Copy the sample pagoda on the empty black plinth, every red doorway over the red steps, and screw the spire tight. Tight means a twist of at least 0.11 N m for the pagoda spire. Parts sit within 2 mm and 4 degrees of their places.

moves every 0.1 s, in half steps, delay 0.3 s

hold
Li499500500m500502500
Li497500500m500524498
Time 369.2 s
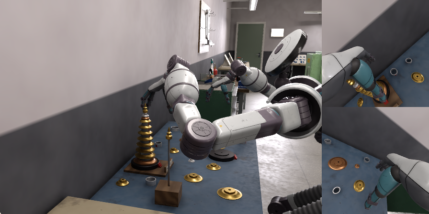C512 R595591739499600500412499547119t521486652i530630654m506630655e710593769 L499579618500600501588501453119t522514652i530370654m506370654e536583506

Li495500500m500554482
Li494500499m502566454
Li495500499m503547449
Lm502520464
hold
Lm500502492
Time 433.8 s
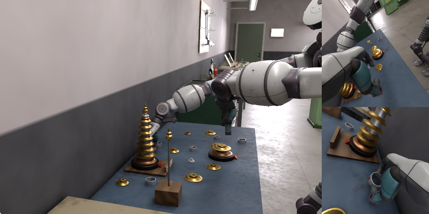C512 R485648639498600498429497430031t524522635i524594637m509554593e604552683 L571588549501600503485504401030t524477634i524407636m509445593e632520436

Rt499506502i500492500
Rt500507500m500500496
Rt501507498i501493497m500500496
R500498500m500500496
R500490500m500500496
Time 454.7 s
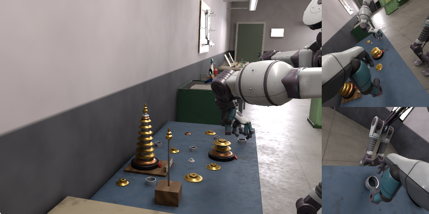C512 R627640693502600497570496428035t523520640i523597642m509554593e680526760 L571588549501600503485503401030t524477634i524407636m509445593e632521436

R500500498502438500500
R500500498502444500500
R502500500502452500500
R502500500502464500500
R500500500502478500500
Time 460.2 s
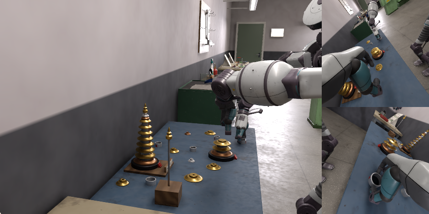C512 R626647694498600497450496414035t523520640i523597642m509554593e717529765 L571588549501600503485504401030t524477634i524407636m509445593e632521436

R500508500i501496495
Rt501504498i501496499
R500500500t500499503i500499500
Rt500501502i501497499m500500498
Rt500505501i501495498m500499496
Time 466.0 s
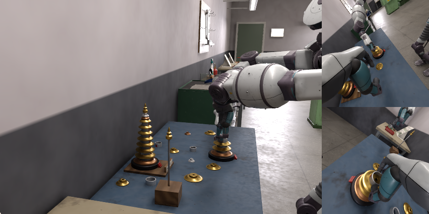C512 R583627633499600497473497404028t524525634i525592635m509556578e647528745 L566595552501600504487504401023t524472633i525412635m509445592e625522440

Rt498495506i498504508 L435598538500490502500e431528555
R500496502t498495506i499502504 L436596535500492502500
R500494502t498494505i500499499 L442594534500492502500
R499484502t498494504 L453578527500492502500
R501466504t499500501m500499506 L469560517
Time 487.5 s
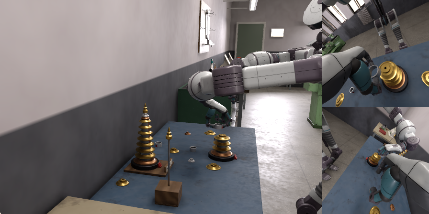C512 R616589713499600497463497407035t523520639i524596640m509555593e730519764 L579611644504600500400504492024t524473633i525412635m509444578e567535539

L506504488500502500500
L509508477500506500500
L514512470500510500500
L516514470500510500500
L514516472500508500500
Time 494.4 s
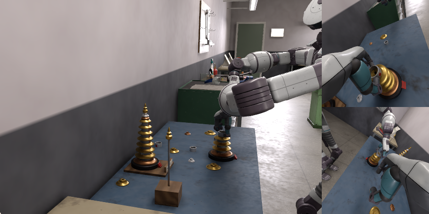C512 R616588713499600497463497407035t523520639i524596640m509555593e730519764 L583618634499600503538503407023t525473634i525413635m509446582e579542495

L500504502498496500500
hold
L500504500
hold
hold
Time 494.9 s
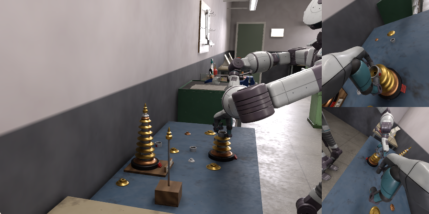C512 R616589713499600497463497407035t523520639i524596640m509555593e730519764 L583619634498600503551503414024t525473634i525413635m509445579e579548496

R493510506500502500500t501504494i501496495 Lt500497499i501504499
R483524514500504500500t501505494i501495495 Lt500500501i500501500
R467546528500504500500t501505495i501495496 Lt500501500i500499500
R454566541500506500500i500496499
R444586552500508500500t500502500i500496500 Lt500501500i500499500
R435594558500510502500e431506504 Lt500502500
R433598559502510501500t500502500 Lt497505504i499495501m500500501
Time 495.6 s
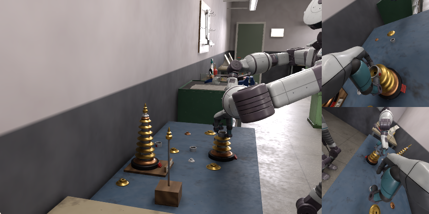C512 R611595717499600497461496408027t524525633i525590635m509555593e724520765 L583619634498600503551503414025t524474634i525412635m509445579e579548496

R432596559502508501500i500499499 Lt497505504i499495502m500501506
R437596556502508501500t500504499i500496499m500500498 L500494500t497505503i499496502m500500507
R440592553502508501500t500502500i500499500m500499500e426528492 L500490498t498504503m500500507
R454580541502508501500t500501500i500499500e440524491 L500476498t502500500m500500507e497482495
R469562528i500502500m500500501e457522491 L501464494502502500500t503498498m500501506e498472490
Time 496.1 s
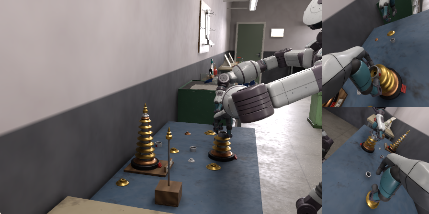C512 R596618731499600496454496411023t524528633i525587635m509555593e708522765 L583619634498600502550503414030t523477636i524407636m509445581e579548496

R485536514 L498454476500506500500m500500505
R495520505 L495456450500510500500t500498498
R498506500 L490458420500518500500m500500501
L486466394500524498500e555436391
L483468381500528498500e569432381
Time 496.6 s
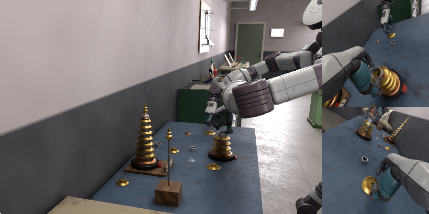C512 R585637740499600497450497413020t524530633i525586635m509554593e693529763 L582611631498600502548503412032t524478636i524406637m509446592e580540490

L482468377500528498500e580438385
L483470375500528498500e588450393
L481466375500530498500e592458403
L481468375499530496500e594470410
L481468373499530496500
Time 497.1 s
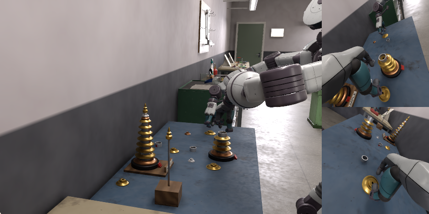C512 R585637740498600497450497414020t524530633i525587635m509554593e693529763 L578602602498600503527504404031t523477635i524406637m509446593e599525460

L481470373499530496500
L482470377499528496500
L482472387498526499500
L484476403498522499500
L490484430497516497500
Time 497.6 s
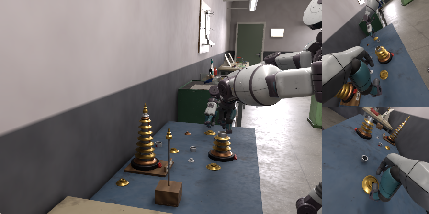C512 R585637740498600497450497414020t524530633i525587635m509554593e693530763 L574593569499600504500504400031t523477635i524406637m509446593e624521440

L492490457497510497500
L495496481498506499500
hold
hold
R500504500
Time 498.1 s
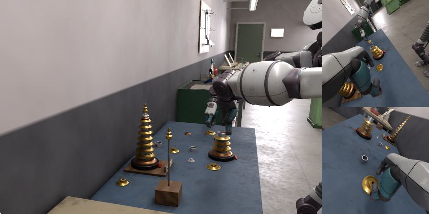C512 R585637740498600497450497414020t524530633i525587635m509554593e693530763 L571588549500600504486504401031t523477635i524406637m509446593e633520436

R500508500500502500500
R500516498
R500520498
R500524500
R500526502
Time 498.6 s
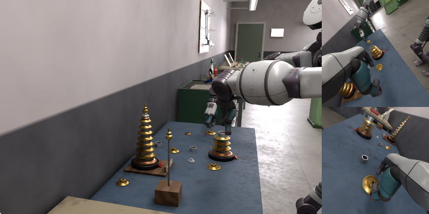C512 R585638740498600497449497414020t524530633i525587635m509554593e692530763 L571588549500600503485503401031t523477635i524406637m509446593e633520436

R500524500
R502520500
R502516500
R500512500
R498508500
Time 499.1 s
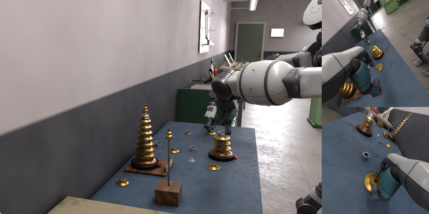C512 R585645740499600497449497414020t524530633i525587635m509554593e690533762 L571588549500600503485503401031t523477635i524406637m509446593e632520436

R500506500
hold
Ri500500501
hold
Ri499500501
Rt500501501i500499501
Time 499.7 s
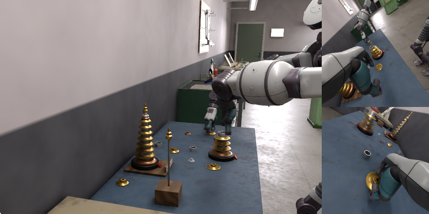C512 R585647740498600497449497414020t524530633i525586635m509554593e690534762 L571588549500600503485503401031t523477635i524406637m509446593e632520436

R500500500t500505501i500496501e498494500
R500494500t500505500e498490500
R500494500i501495500
R500496500t500498500i501495500
Rt500497500i501495500
Rt501504498i501495497m500500498
Rt501510496i501491495m500499496
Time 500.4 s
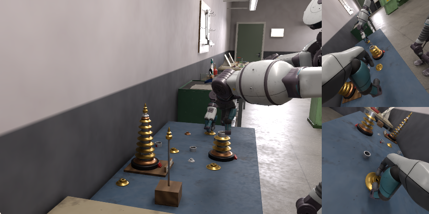C512 R585646740498600497449497414014t524533633i526581636m509554593e690533762 L571588549500600503485503401031t523477635i524406637m509446593e632520436

Rt501508498i501495497 L500500500
Ri501493497m500500496
Rt500507497i501492496m500500496
Rt500509497i501489496m500500496
Ri502489496m500500496
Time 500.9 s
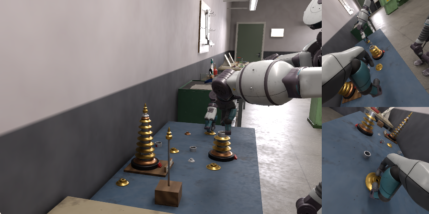C512 R585646740498600497449497414014t524533633i526581636m509554589e690533762 L571588549500600503485503401031t523477635i524406637m509446593e632520436

Rt501510496i502488495m500500496
R500494500m500500496
R500488498t501511496m500500497
R498474492500498500500t500512495i502487494m500501497
R498462482500496500500t501514494i503486493
